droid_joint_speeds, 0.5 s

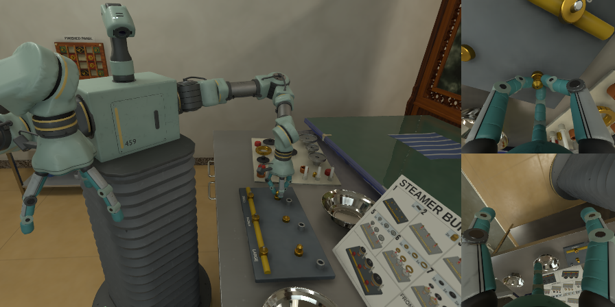R joints 107 56 -75 122 -119 140 108, 367 -263 317, 0 0 -100, 0 100 0, 142, tips 0 -82 147, 71 41 147, -71 41 147. L joints 103 73 -124 122 -122 82 -141, 368 381 47, 0 0 -100, -98 -22 0, 11, tips 0 14 145, 9 -11 145, -13 -1 144. Torso joints 351. Base. Camera 853 -349 641, -64 62 -45, 69 72 2

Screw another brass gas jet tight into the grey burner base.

[0.00, 0.00, 0.00, 0.00, 0.00, 0.00, 0.00, 0.00, 0.000, 0.000, 0.000, 0.000, 0.000, 0.000, 0.000, 0.000, 0.000, 0.00, 0.00, 0.00, 0.00, 0.00, 0.00, 0.00, 0.85, 0.002, 0.031, 0.011, 0.031, -0.032, 0.019, -0.040, -0.009, 0.017, 0.000, 0.000, 0.000, 0.000]
